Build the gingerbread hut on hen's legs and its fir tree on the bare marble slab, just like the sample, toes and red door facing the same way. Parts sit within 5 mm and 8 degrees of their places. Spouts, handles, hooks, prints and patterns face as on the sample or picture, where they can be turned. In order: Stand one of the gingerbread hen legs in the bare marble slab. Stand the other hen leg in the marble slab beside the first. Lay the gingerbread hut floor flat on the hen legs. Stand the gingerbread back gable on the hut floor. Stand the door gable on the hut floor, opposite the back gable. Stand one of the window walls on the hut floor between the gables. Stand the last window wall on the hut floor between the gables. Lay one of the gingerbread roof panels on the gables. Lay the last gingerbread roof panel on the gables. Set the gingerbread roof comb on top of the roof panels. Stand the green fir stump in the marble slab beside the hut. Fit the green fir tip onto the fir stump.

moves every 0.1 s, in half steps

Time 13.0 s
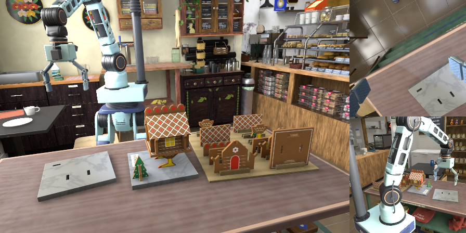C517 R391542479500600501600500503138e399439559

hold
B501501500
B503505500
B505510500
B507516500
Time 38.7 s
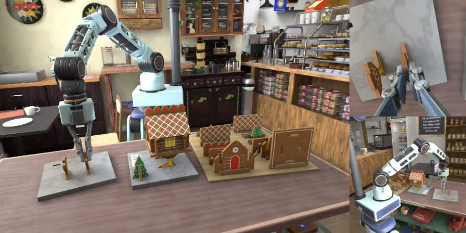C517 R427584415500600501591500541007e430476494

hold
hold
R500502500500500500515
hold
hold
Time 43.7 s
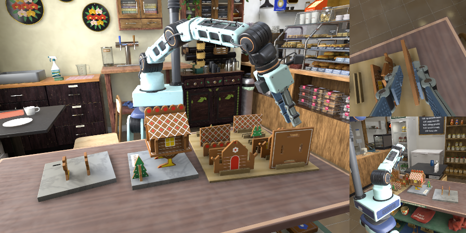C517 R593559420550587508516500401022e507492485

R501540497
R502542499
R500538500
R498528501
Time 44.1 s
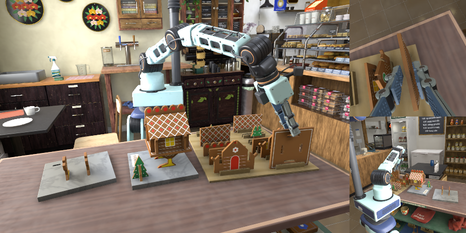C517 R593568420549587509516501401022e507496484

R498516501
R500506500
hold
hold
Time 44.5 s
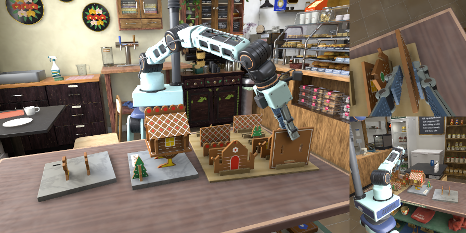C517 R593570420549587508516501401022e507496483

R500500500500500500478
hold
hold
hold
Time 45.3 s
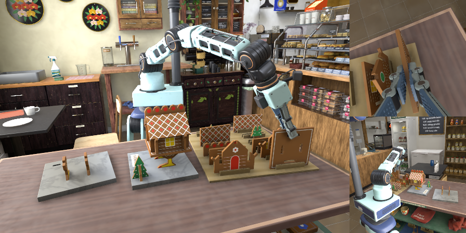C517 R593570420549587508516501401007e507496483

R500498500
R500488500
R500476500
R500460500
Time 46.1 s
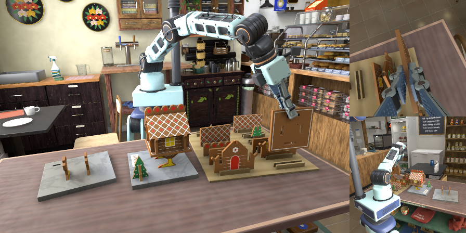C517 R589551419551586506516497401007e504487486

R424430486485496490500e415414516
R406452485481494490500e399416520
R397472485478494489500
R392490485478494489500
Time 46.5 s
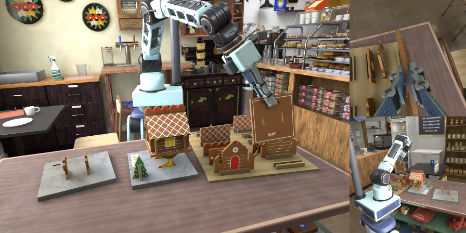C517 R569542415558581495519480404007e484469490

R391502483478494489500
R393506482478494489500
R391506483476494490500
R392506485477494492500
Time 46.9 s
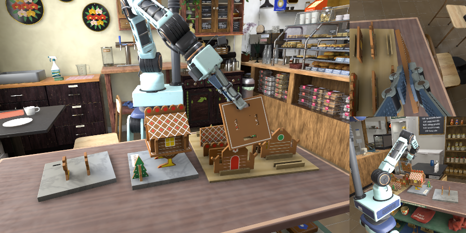C517 R546543411565574483520462410007e464462495

R391508483477494492500
R393508482477494492500
R391508483476494490500e396518517
R392506485475494491500e392528519
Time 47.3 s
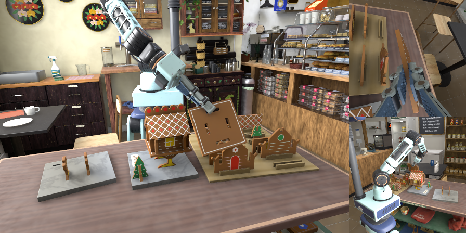C517 R523545407571565474520445419007e443463499

R391506483475496491500e396534522
R391508483475496491500e404540524
R394508484475496491500e407548525
R394508484475496491500
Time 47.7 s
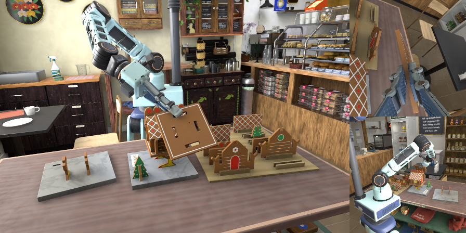C517 R499546404576554464518429432007e422471504

R395508486476498493500
R394510489476498493500
R392514494473498492500
R392518501473500492500
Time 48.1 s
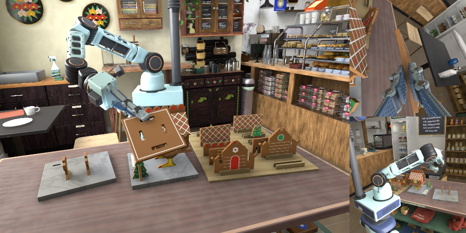C517 R476549401579542456514416447007e404484511

R394522509476500493500
R398524516476500493500
R400530522476500493500
R401532528474500494500
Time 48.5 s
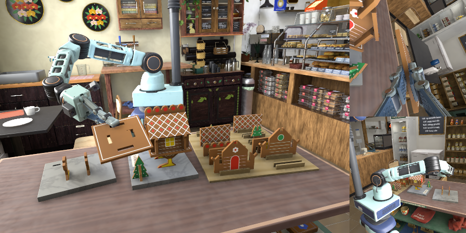C517 R456553404581530450510408461007e391500521

R407534534477500494500e456586553
R410538539477500494500e464580556
R410540544477502494500e472578549
R410542544478502493500
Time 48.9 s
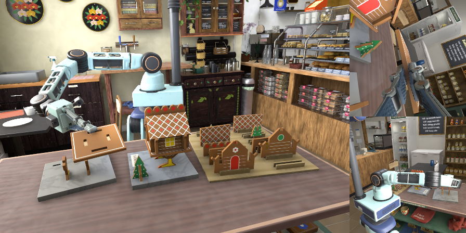C517 R433563413582515444505402481007e383517532

R413540545479502495500
R416542543479502495500
R423544539481502494500
R437548531485502497500
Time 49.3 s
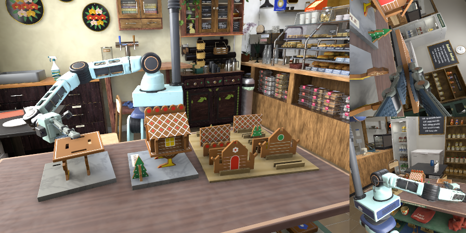C517 R415572422581503442501400495007e381532540

R456546524488502499500
R477536512
R491524505497500499500
R500512500
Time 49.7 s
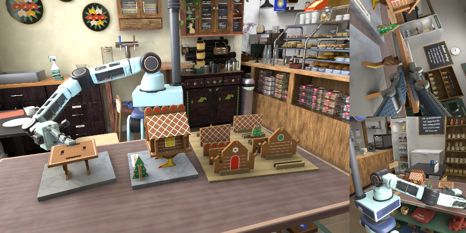C517 R411579425581500441500400499007e382540540

hold
hold
hold
R500502500499500498500
R498506501
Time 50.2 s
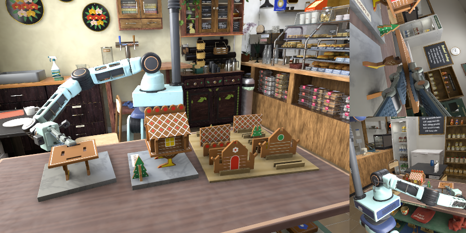C517 R411579425581500441500400500007e382541540

R498510501497500499500
R498510501497500499500
R500508500
R500506500
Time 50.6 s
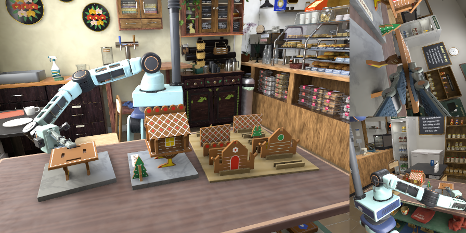C517 R410581425581499441499400501007e382543539

R500504500
R500504500
R500506500
R500508500
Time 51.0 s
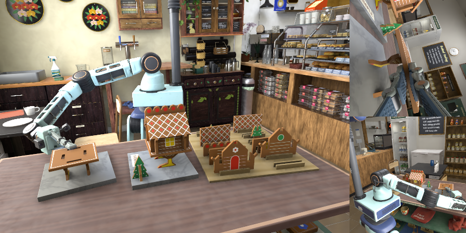C517 R410583425581499441499400501007e383544539

R500510500
R500508500
R500504500
hold
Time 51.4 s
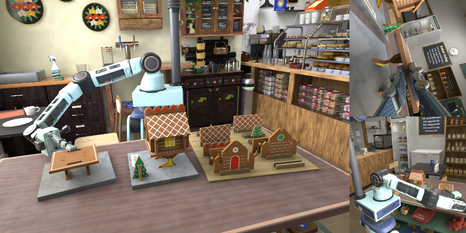C517 R410584425581499441499400501007e383545538

hold
R500502500500500500515
hold
hold
hold
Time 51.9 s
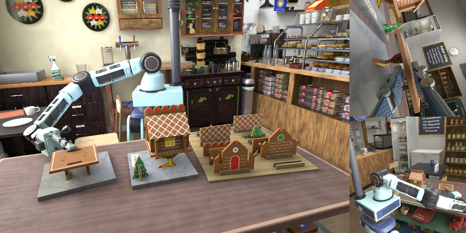C517 R410584425581499441499400501023e383545538

hold
hold
R496500502
R489500508
R475500518
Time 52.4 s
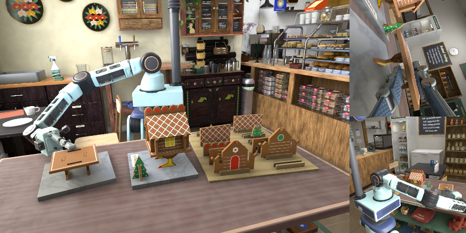C517 R409584426581499441499400501022e383545538

R464500526
R462498531
R471496534503498501500
R489490535508498502500
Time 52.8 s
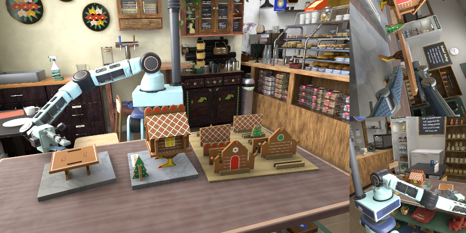C517 R402584433581500442500400499022e382544541

R523480535512500505500e483456557
R555470532515500508500
R580464530520498507500
R594462527523498508500
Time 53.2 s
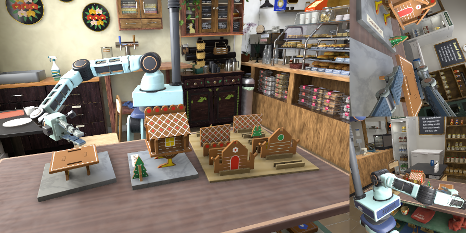C517 R415577439581512443505401487022e378531554

R597462525524500510500
R597464525522500511500
R597464525521500509500
R596462523523500508500e516412512
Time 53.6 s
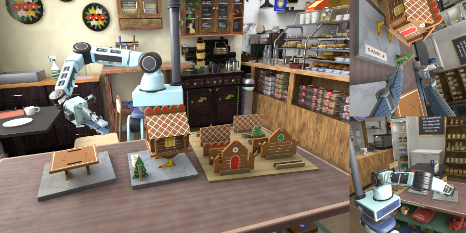C517 R436570445579527445512405470022e379510560

R595460524523502508500e522412502
R597460525521502509500e529402498
R597462525521502509500
R596462523521502509500
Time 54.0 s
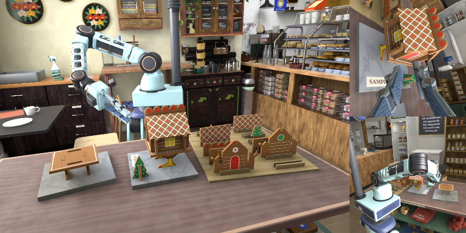C517 R457561451575542449518413455022e385489560

R596462523521502509500
R596462523521502509500
R597466521521504509500
R600468517521504509500
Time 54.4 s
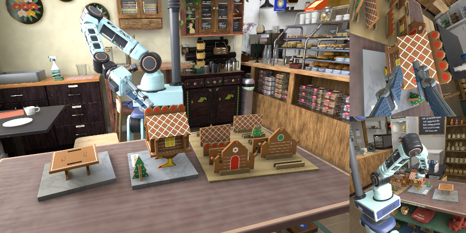C517 R478554456570556455523423441022e398467555

R602472513521504509500
R604478508521504509500
R606482502521506509500
R605486496519506510500
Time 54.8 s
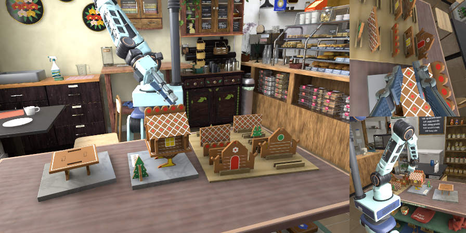C517 R501549457563568462527436428022e421449546

R600492492520506512500
R599498490519506510500
R592500485516506509500e594480459
R582502483515506508500e568494457
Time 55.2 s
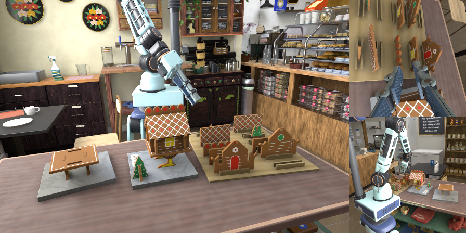C517 R521549455555578469528449419022e446440537

R577504484515506508500e560500454
R579508483514506509500e555506455
R581508482514506509500e554512448
R584510482515506510500e556516447
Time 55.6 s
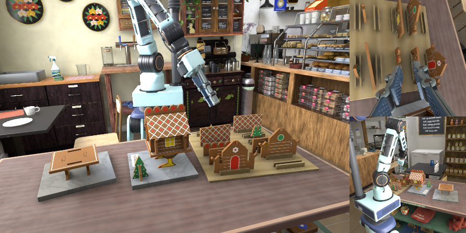C517 R537551451548585476528460413022e459441527

R590510481515508510500e566520444
R595510479516508512500
R600510478517508511500
R604512478518510513500
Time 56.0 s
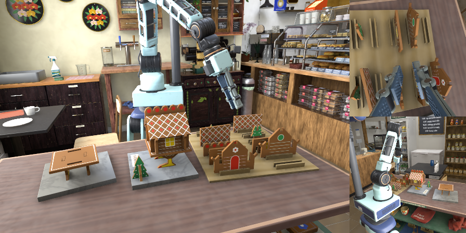C517 R558553447538591485526474407022e475447514

R606512477516510514500
R608512476516510514500
R608512476516510514500
R600512476514508513500
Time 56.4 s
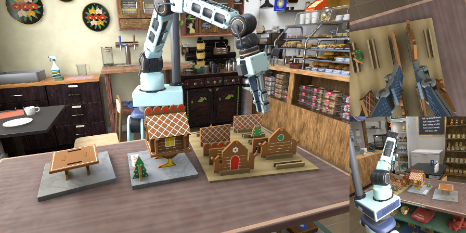C517 R580556442526596496521490403022e496461502

R591512479511508512500
R580514480510508510500
R569522481508506507500
R553530485506504506500
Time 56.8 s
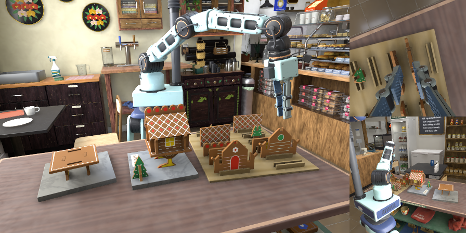C517 R596560438518598503517500401022e517484496

R529526491
R513518495500502500500
R503506496
hold
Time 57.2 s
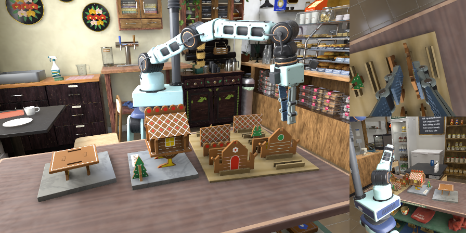C517 R599564438516599503515501401022e523494495

hold
hold
hold
R499510498
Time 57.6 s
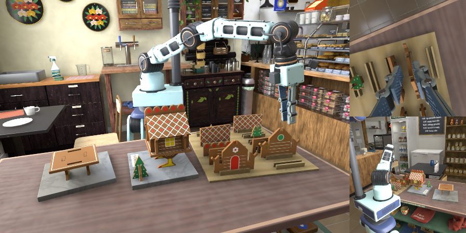C517 R599564437517599503515500401022e523494495

R499522498
R499538498
R499550498
R500554500
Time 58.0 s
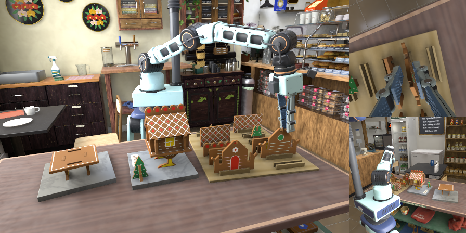C517 R599572437517599503515500401022e522495494

R500552500
R500538500
R500524500
hold
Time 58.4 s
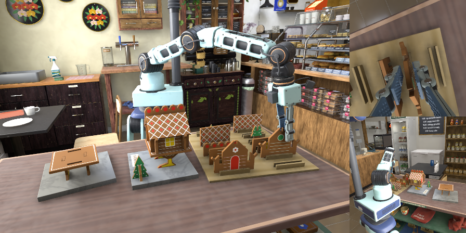C517 R599580437517599503515500401022e523497493

hold
hold
R500500500
R500500500502500499484
hold
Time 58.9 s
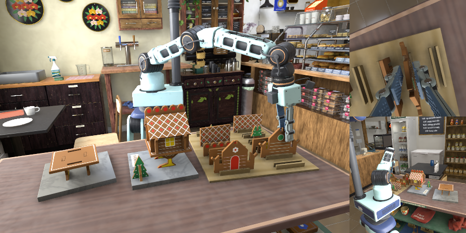C517 R599580437517598504515501401020e523498493

hold
hold
hold
hold
R500498500
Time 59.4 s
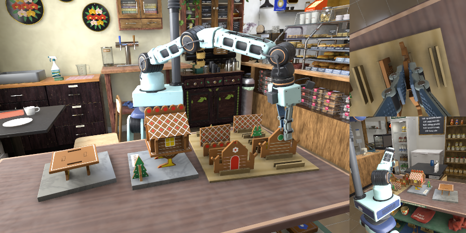C517 R599580437517598504515501401007e522498493

R500490500
R500476500
R497462499e493488499
R492450498e488480499
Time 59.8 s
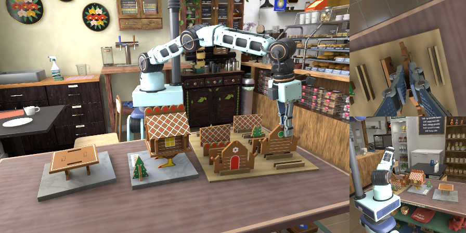C517 R599575437517598504515501401007e522496493

R472438490e477462499
R449432484500498500500e460448497
R427436478500496500500
R413446474500496500500
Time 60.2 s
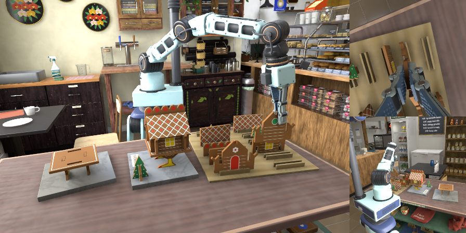C517 R589562434517598503517500401007e514486492

R405458471500496500500
R401464471501496502500
R403468471501494502500
R403468471
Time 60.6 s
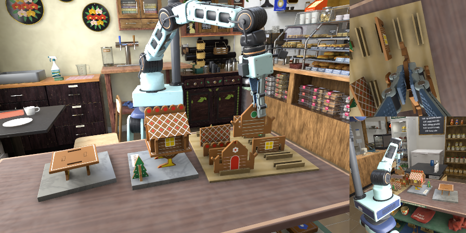C517 R568554427517598504520500402007e500475491

R401468471500496500500
R402470473500494500500
R401470471501494502500
R403470471501496502500e449490493
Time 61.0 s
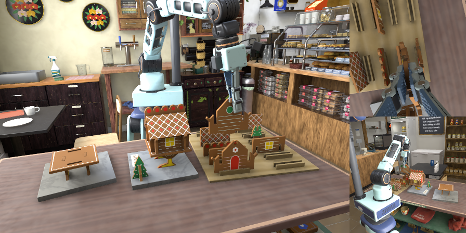C517 R547547421517598504524500403007e488469492

R404470470501496502500
R401470471501496502500
R401468471500496500500
R403468471500496500500
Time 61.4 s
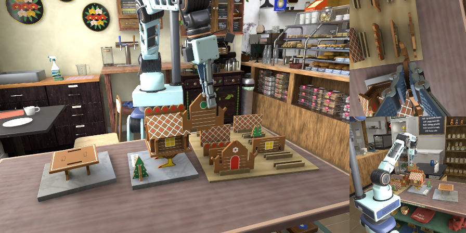C517 R526540414517598505527500404007e477467491

R402470469501496502500
R401472471501496502500
R399474472498494501500
R397476473498494501500
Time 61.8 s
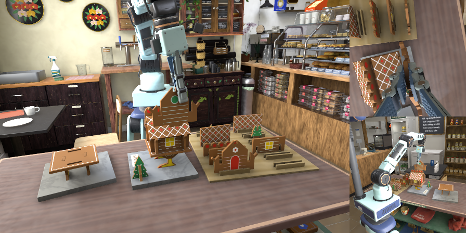C517 R504534408517598505530500405007e470469489

R397484478501496502500
R397492481501496502500
R394498484500496500500
R394506489500496500500
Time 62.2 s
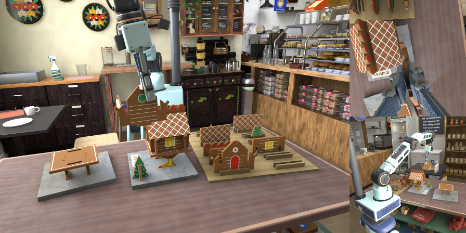C517 R482532403517598506533500406007e462474486

R393514491500496500500
R395520495499494503500
R396526501499494503500
R398534505e446518502
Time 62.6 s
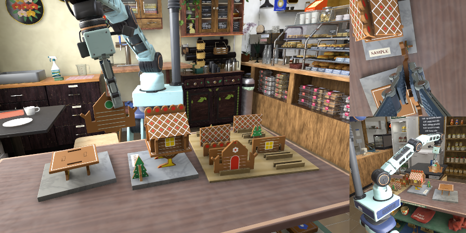C517 R459536402516598507537500407007e452478484

R401540505500496500500
R404546506500496500500
R412550506501496502500
R421556506
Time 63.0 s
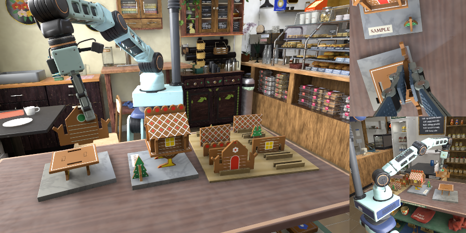C517 R439546403516598507540500408007e442484484

R440558503500498500500
R461554503
R482538501
R494524501499500503500
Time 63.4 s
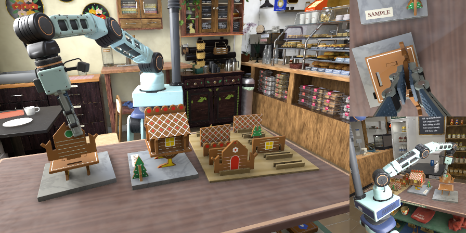C517 R429557403517598508540500409007e437488484

R498510501
hold
hold
hold
R502500499
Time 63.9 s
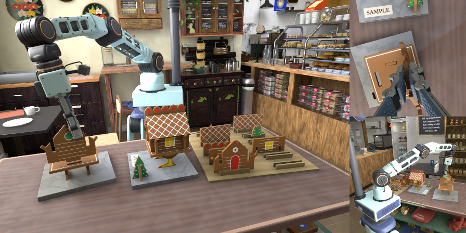C517 R429558403516598507541500409007e437488484

R500504500
R500508500501498497500
R501508502
R500506500500500500500
